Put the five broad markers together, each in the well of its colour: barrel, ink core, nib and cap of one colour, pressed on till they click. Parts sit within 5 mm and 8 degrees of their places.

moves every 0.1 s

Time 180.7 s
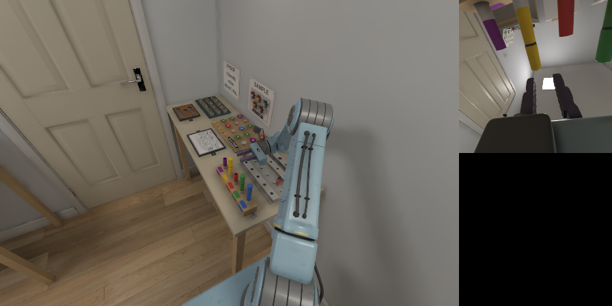C541 R510631398406512469532500405026e553564361

R540509486509494476500
R543512484511493473500
R545514484512493471500
R545515484512493471500
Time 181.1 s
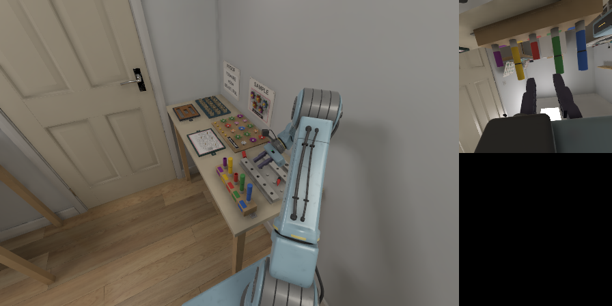C541 R528636392421551465541501409026e551553354

R545515484513493472500
R545515485514492472500
R546515485515492472500
R546515486516493473500
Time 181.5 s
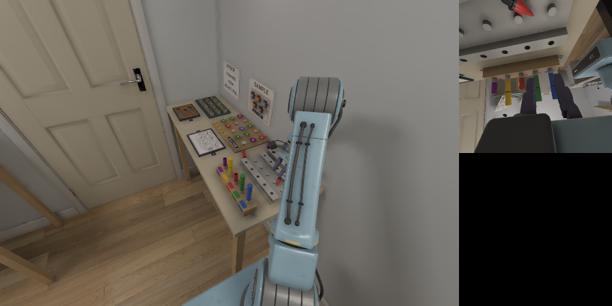C541 R548642385453584473550500414026e545543346

R547516487516493473500
R547516488516493474500
R546516490516493476500
R546517493516494478500
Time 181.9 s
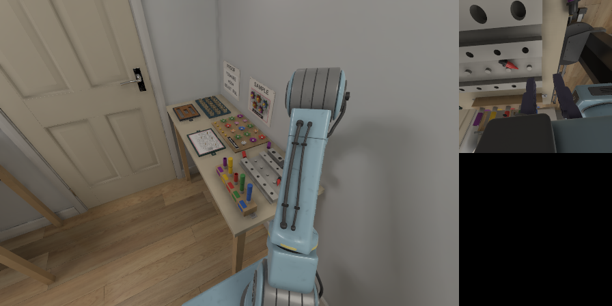C541 R568649380489599492559500419026e542538340

R545518496515495480500
R541518498512496484500
R534517501508497489500
R524514503505498493500
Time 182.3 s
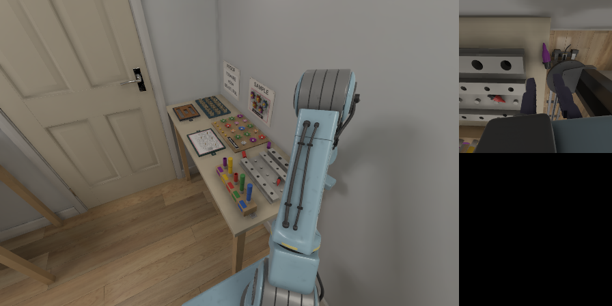C541 R585656379512599510564500423026e547539340

R515511503
R508507502501500499500
R505504502501500499500
hold
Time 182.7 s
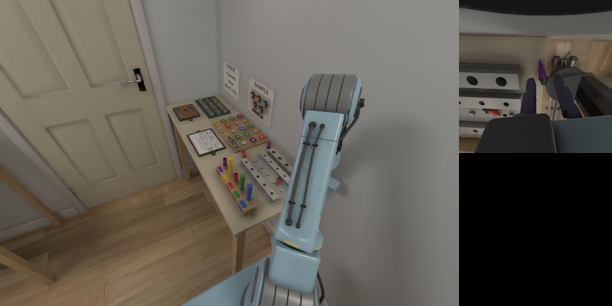C541 R590660380515598513565500424026e551541342

hold
hold
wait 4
R500506500
R501511500
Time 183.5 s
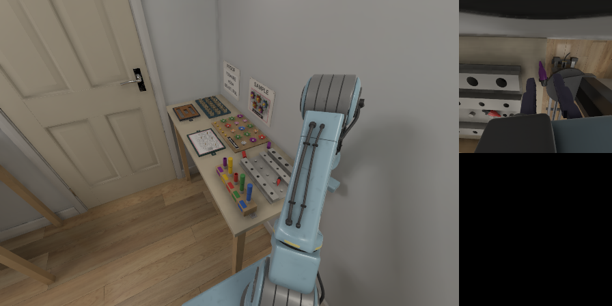C541 R590660381515598513565500424026e551542343

R501514501
R501513501500499500500
R500511500
R500506500
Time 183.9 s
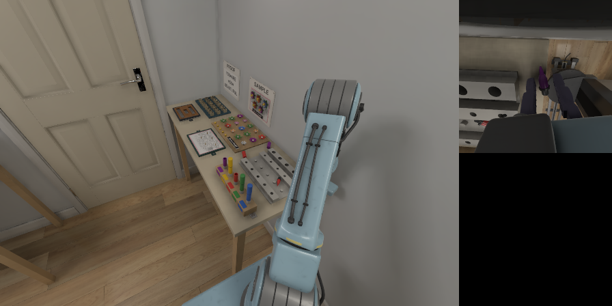C541 R590666381515598513566500424026e554545345

R501502498
R502500497
R502500498
hold
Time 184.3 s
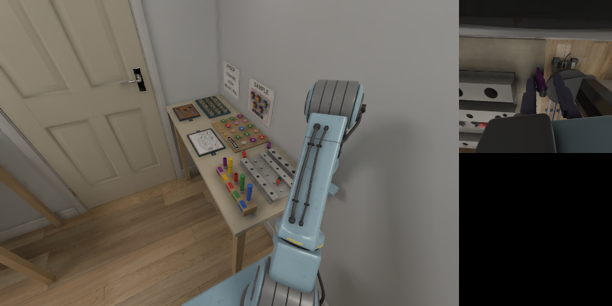C541 R591666380515598513565500424026e555545345

R500500500
R500500500500500500482
R500500500
hold
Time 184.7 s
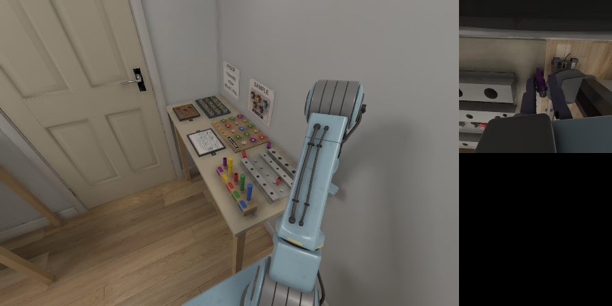C541 R591667380515598513566500424014e555545345

hold
hold
hold
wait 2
R499492501500501500500
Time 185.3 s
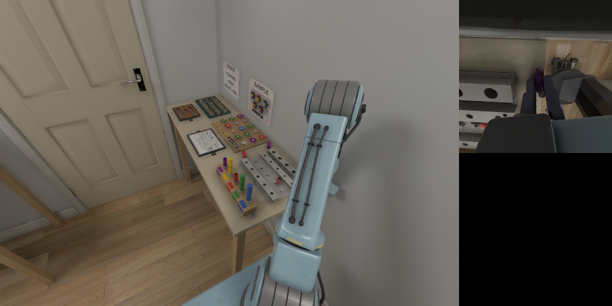C541 R591667380515598513566500424013e555545345

R498484503500502500500
R493479509500504500500
R488479518500507500500
R481480528500511500500
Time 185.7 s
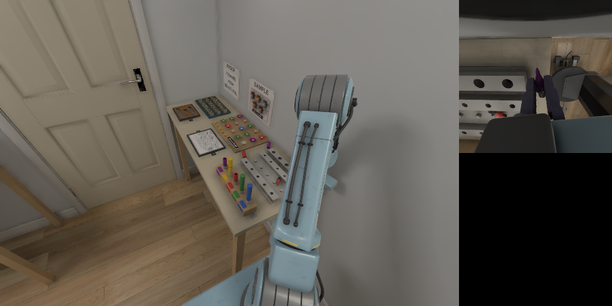C541 R588659384516598512561500420013e547542344

R476482537500515500500
R472486542500518500500
R470490545500519500500
R469493546500519500500
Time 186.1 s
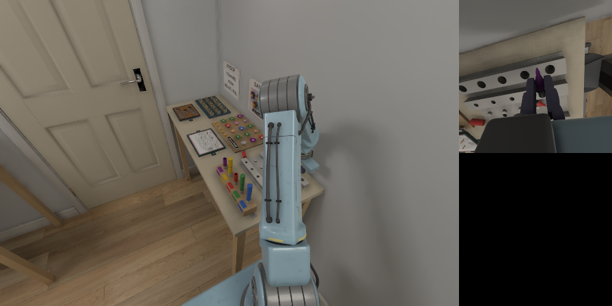C541 R576652401518598507538500408013e528547352

R470495545500519500500
R470496546500519500500
R469498546501519500500
R470500545501519500500
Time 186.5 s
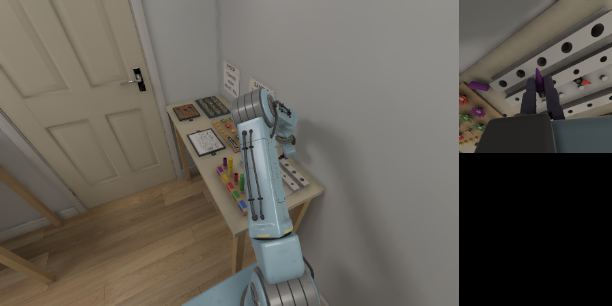C541 R563650421520598502510500401013e514560361

R470502546500519500500
R470506545500518500500
R471509543501518500500
R475514538501516500500
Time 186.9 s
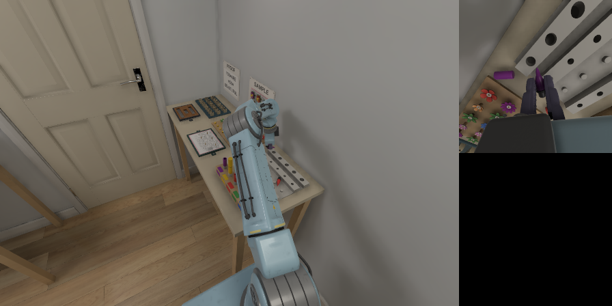C541 R550652440520598496482500402013e510579370

R479519532501513501500
R485523523501509501500
R490524515501506500500
R496521507500503500500
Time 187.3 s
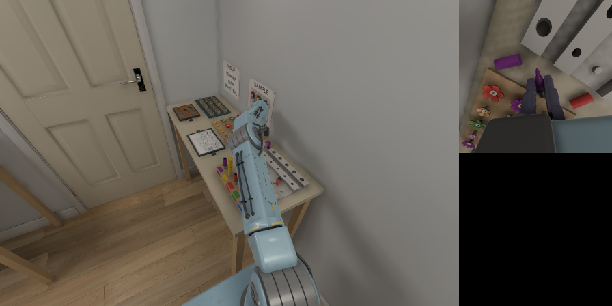C541 R543661451519598493467500405013e514596376

R499517503
R501510501
R501506500
hold
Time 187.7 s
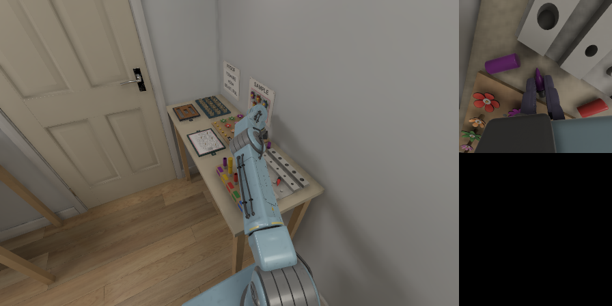C541 R543667451519598493467500406013e515600377

R500501500
hold
hold
R500500500500500500510
R500500500500500500507
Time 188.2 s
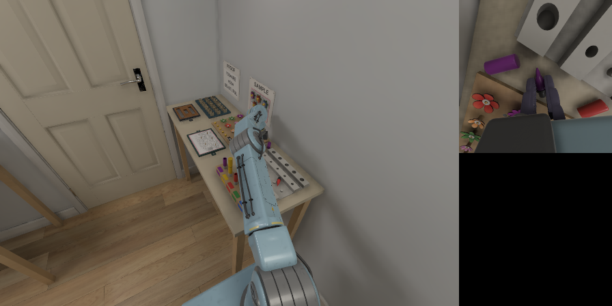C541 R543667451519598493467500406016e515600377

hold
hold
R500497501
R501490502
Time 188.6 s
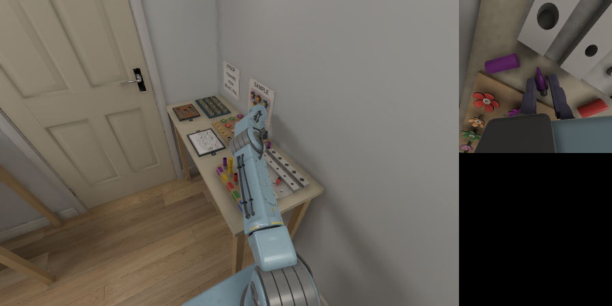C541 R543666452519598493467500406020e515600377

R501486502500498500500
R500488501500494501500
R499492500500488501506
R500494499500480500500
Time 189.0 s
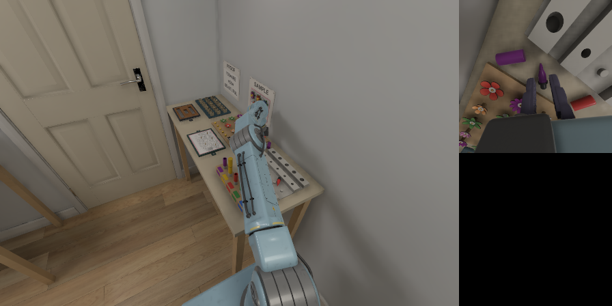C541 R543661452519598496480500402024e515596376

R499496499500474500500
R499497500500470500500
R499497500500469501500
R498497499500469501500
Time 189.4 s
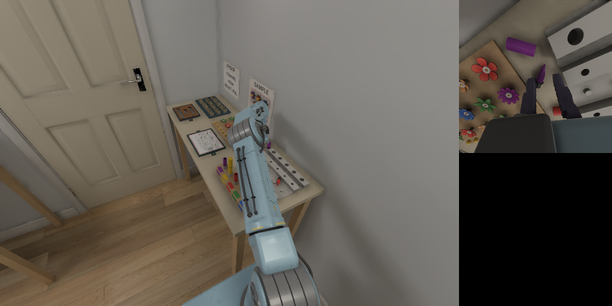C541 R543660452518598504524500403026e513588374

R498497499500469500500
R498497499500468500500
R499498499499469500500
R499498499499469500500
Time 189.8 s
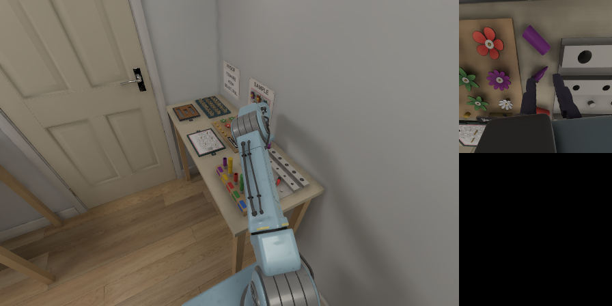C541 R542659451514598511566500425026e515580372

R498498499500469500500
R498498498500469501500
R498498498499469501500
R498498498499469500500
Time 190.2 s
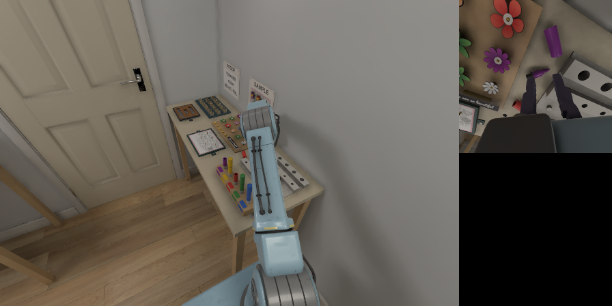C541 R541658451506599516593500463026e521575370

R498498498499469500497
R499499498499469500500
R499499498499469500500
R498498498500468500500
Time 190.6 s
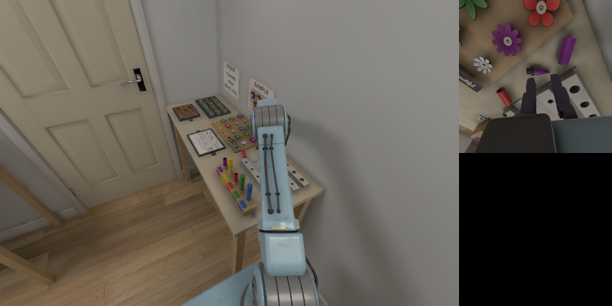C541 R540657450499599516600500509023e528572369

R497499498500468500500
R498500498499469500500
R498500498499469500500
R499500497499469500500
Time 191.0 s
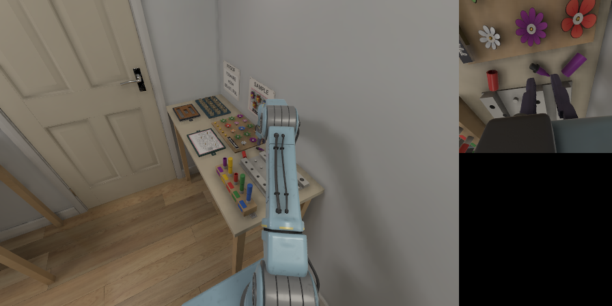C541 R539657449492599513585500553023e535572369

R499500497500469499500
R498500497500468499500
R498501497499470500500
R499503498499473500500
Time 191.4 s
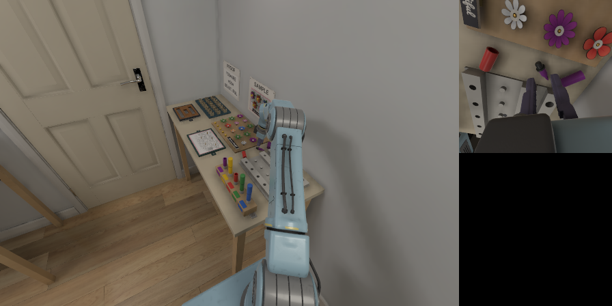C541 R538657448488599507552500585023e540574369

R500503499500479500500
R500503498500486500500
R499503499500492500500
R499503500500495500500
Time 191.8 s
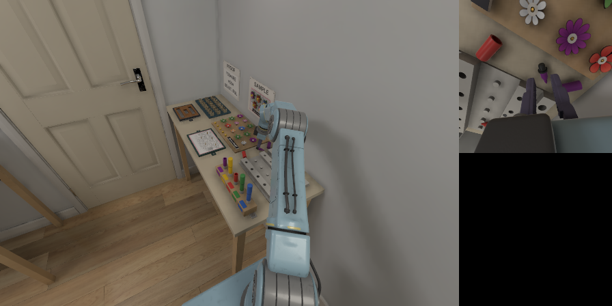C541 R538659447487599505535500594023e542576370

R500502500
hold
hold
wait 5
R504504500500498499500
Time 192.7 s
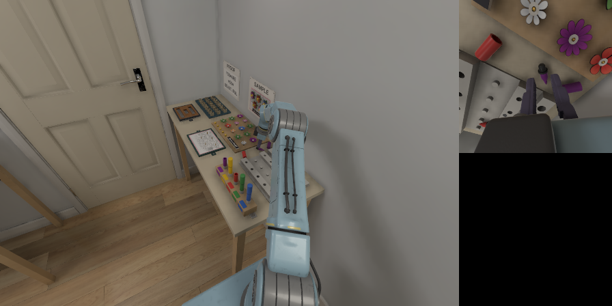C541 R538659447486599505534500594023e542576370

R508509499500496499500
R507515499500497500500
R503517500
R500514500
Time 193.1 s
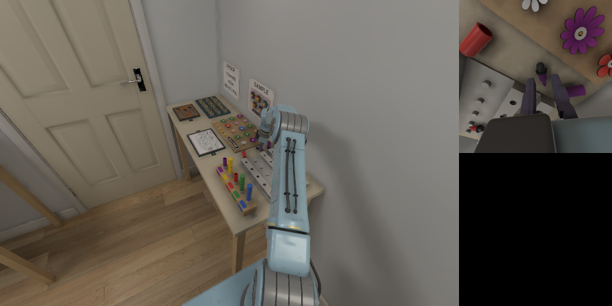C541 R540665447487599504530500595023e544580371

R500508500
R500503502
R501501504
hold
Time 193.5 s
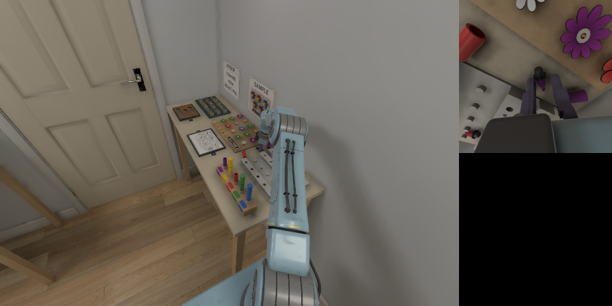C541 R540667448487599504530500595023e544582372

hold
hold
R500500500500500500486
hold
hold
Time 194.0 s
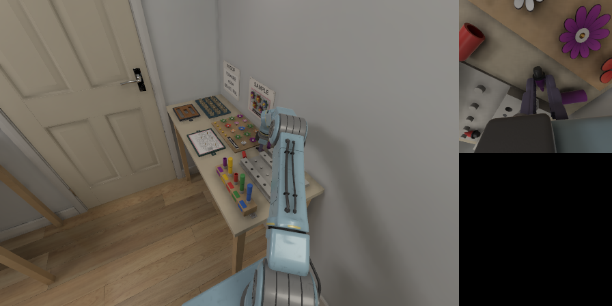C541 R541667448487599504530500595013e544582372

hold
hold
hold
R500500500500500500490
hold
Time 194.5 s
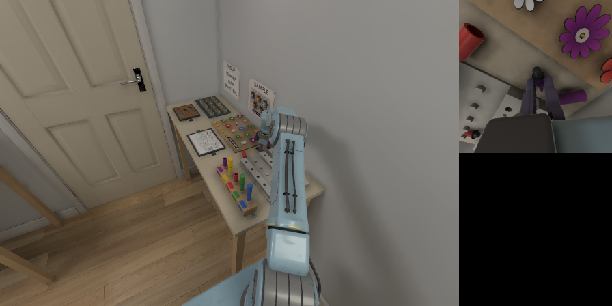C541 R541667448487599504530500595013e544582372

hold
hold
hold
hold
R499494499500499499500
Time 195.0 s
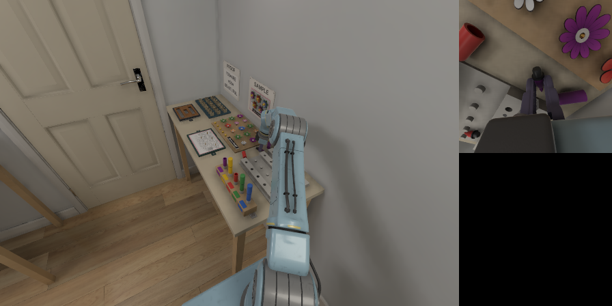C541 R541667448487599504530500595012e544582372

R497487497499499497500
R491483493497498491500
R486483488495496484500
R481481484494494478500
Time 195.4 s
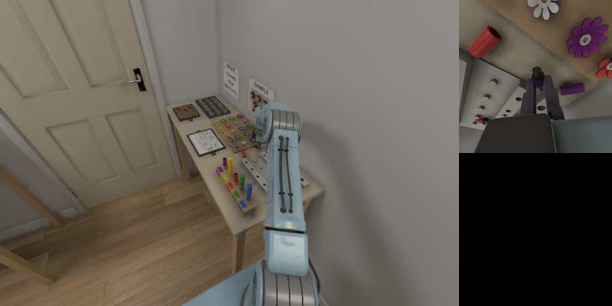C541 R537661445499600500527500596012e536576370

R479479480494493473500
R475479478494493470500
R475481478494493469500
R475482479494493469500
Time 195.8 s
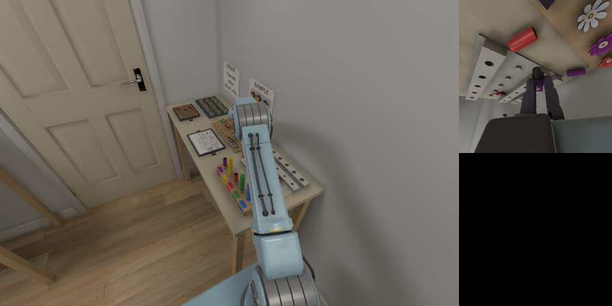C541 R528652436540591494517499599012e512569366

R474482479495492469500
R474482479497492469500
R473482479498492469500
R473482479498493468500
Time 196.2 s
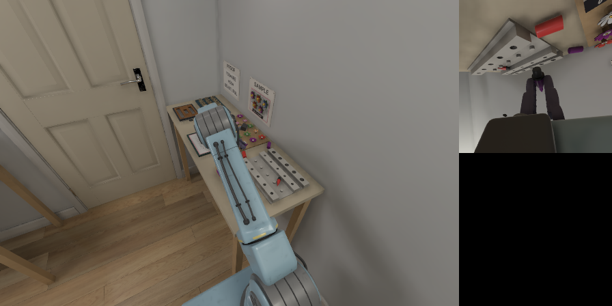C541 R517644427576565497505499600012e488570359

R472482480499493468500
R471483480500493469500
R472484481501493470500
R476488484501494474500
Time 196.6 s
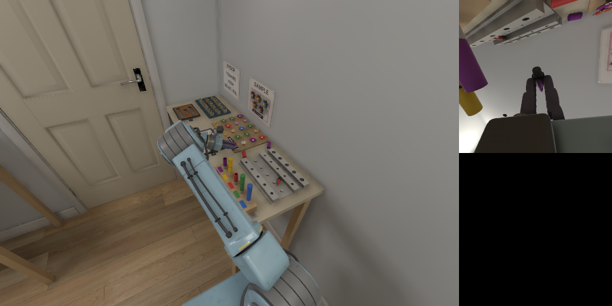C541 R506637419597526506494499600012e466578349

R480492487501495479500
R486496491501496486500
R491499494501498491500
R495501497501499495500
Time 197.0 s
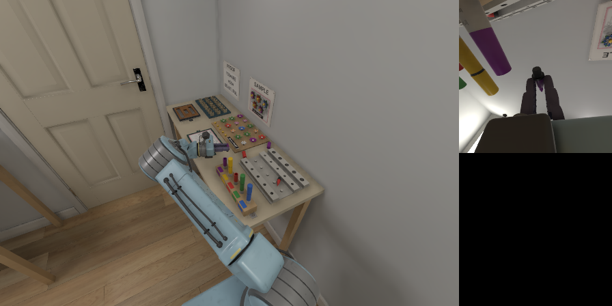C541 R499635414599503512488500599012e456585343

R498502498500499497500
hold
R500501500
hold
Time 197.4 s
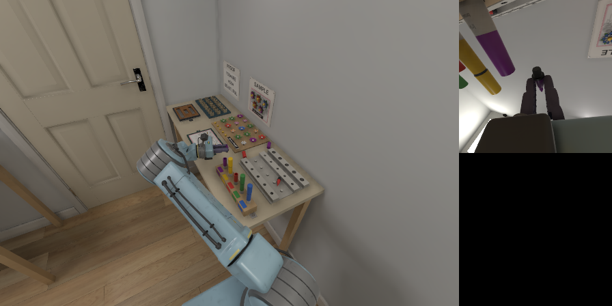C541 R499635414599500512488500599012e455587342

hold
hold
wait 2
R498500493
R496501486
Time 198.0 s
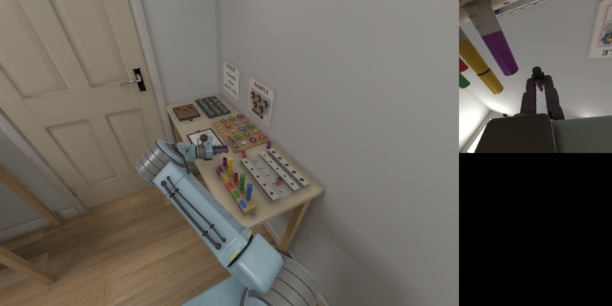C541 R498635412599500512488500599012e455586342

R495502483
R496503484
R497503488
R498503493
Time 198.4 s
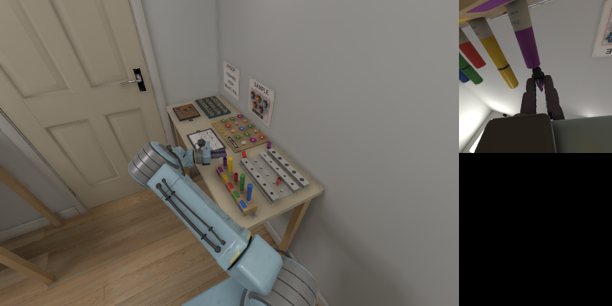C541 R496636406599500513487500599012e453584338

R500503498
R500503500
R500504500
R500505500
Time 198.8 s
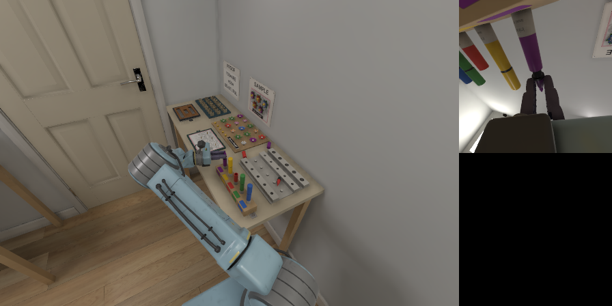C541 R496638406599500512488500599012e452584338

R500506500
R500506500
R500507500
R500508500
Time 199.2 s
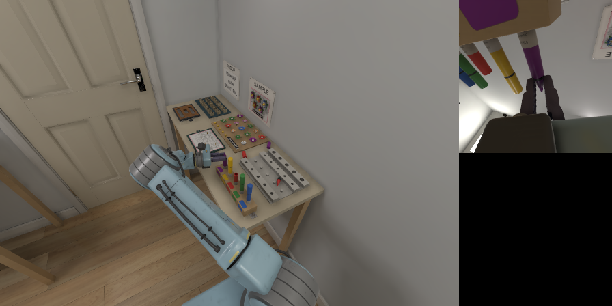C541 R496640406599500512488500599012e452586339

R500507500
R500510500
hold
hold
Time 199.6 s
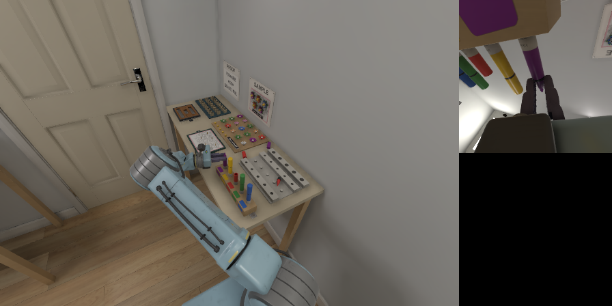C541 R496641406599498512488499599012e452588339

R500504500
R500499500
R500495500
R500492500
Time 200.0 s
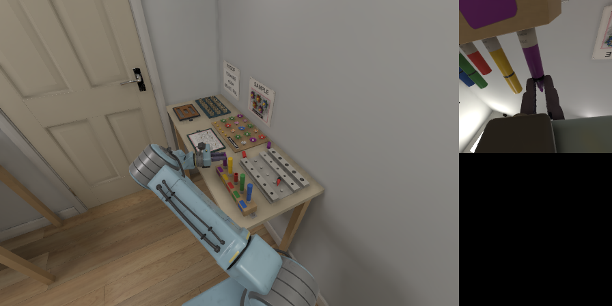C541 R496639406599500512488500599012e452586338

R500494500
hold
hold
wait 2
R500495502
